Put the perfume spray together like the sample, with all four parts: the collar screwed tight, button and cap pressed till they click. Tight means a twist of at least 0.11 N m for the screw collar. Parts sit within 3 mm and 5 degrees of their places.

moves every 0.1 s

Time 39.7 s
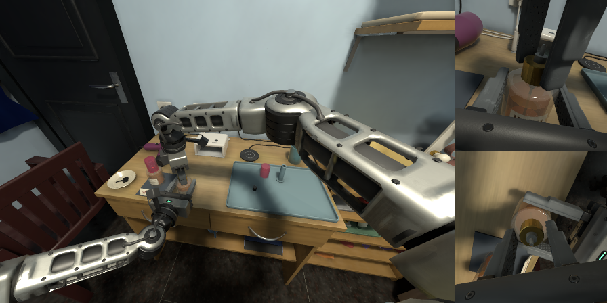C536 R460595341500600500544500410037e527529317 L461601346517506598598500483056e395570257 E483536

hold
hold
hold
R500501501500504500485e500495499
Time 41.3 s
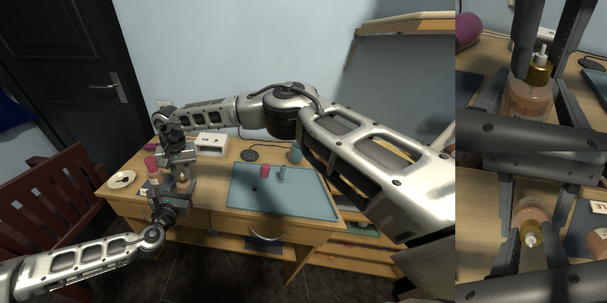C536 R460595341500600500401500488027e526525317 L461601346517506598598500483056e395570257 E483536

R500500500501551500500
R500500500501551500500
R500499501500549500500e498492498
R500499501500539500500
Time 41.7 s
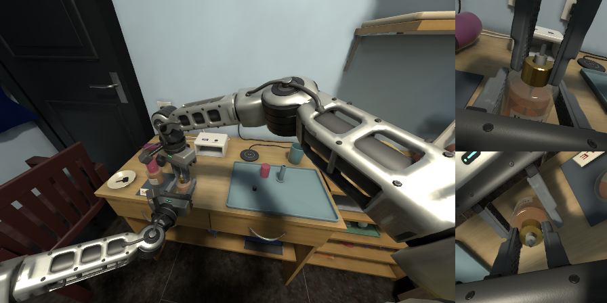C536 R460595341500600500417500556028e526523316 L461601346518506598598500482056e395570257 E483536

R500499500500528500500
R499500500500519500500
R499500500500512500500
R500500500500506500500
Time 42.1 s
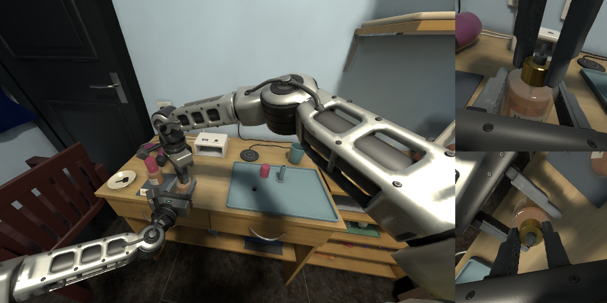C536 R460595341500600500433500574028e525522316 L461601346518506598598500482056e395570257 E483536

hold
R500500500500501500500
hold
hold
R500500500500510500500
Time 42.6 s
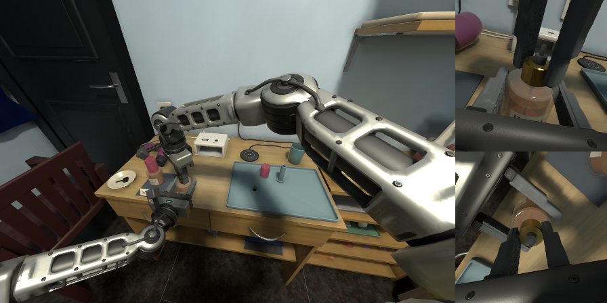C536 R460595341500600500435500576028e525522316 L461601346518506598598500482056e395570257 E483536

R500500500500519500500
R500500500500518500500
R500500500500512500500
hold
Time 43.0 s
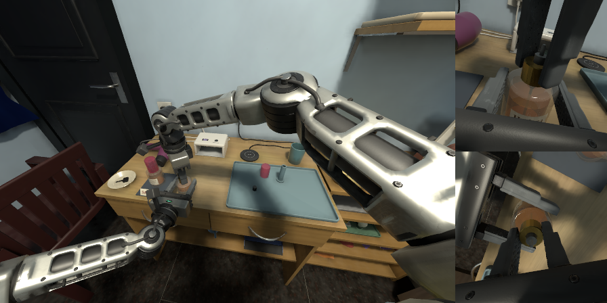C536 R460595341500600500453500588027e525521316 L461601346518506598598500481056e395570257 E483536

R500500501500503500500
hold
hold
R500500501500501500510
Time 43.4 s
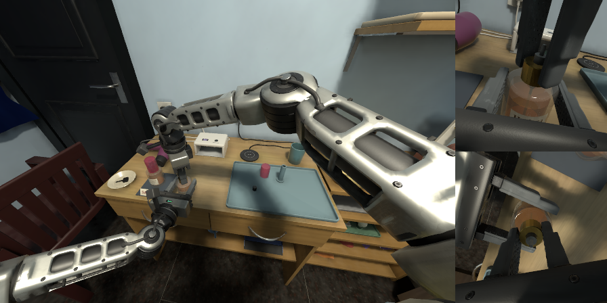C536 R460595341500600500453500588027e525521316 L461601346518506598598500482056e395570257 E483536

hold
hold
hold
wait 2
R500496500
